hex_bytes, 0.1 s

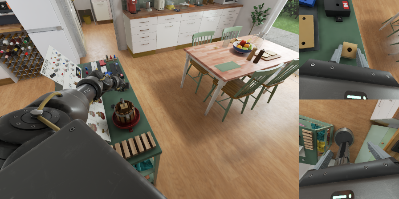R 338 244 -1, 0 100 0, 78 0 -62, 110. L -213 712 825, -2 70 71, 100 -1 4, 40. Base. Head 38 46. Camera 739, 0 72 69, 100 0 0

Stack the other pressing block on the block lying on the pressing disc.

800800800800800800000800800800800800800FE5800800800800800
